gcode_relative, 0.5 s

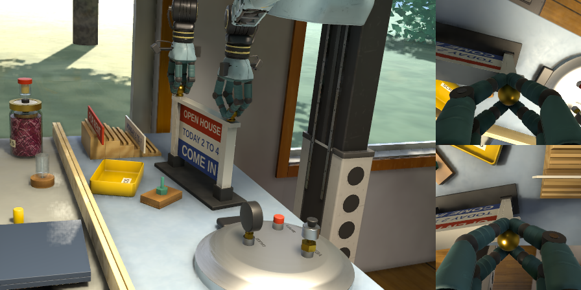R 318 -194 243, 0 0 -100, 0 -100 0, 0, tips 19 -5 131, 19 7 131, -19 7 131, -19 -6 131. L 276 73 245, 0 0 -100, -37 93 0, 0, tips 19 4 131, 19 -8 131, -19 -6 131, -19 7 131. Base. Camera 825 1220 556, -39 -87 -30, -92 39 8

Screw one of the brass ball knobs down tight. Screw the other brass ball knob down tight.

T1 G91 G1 X0.4 Y-0.4 Z0.8 A-0.4 B-0.3 C1.9 S0.0
T1 M100 (thumb) -0.7 -4.6 1.4
T1 M100 (index) 0.0 4.1 0.8
T1 M100 (middle) 0.0 4.0 1.4
T1 M100 (ring) 0.0 -4.1 1.3
T2 G91 G1 X-0.3 Y0.5 Z-0.2 A0.0 B-0.1 C1.2 S0.0
T2 M100 (thumb) 0.2 3.4 0.4
T2 M100 (index) 0.0 -3.1 0.8
T2 M100 (middle) 0.0 -2.9 0.7
T2 M100 (ring) 0.0 3.6 0.6
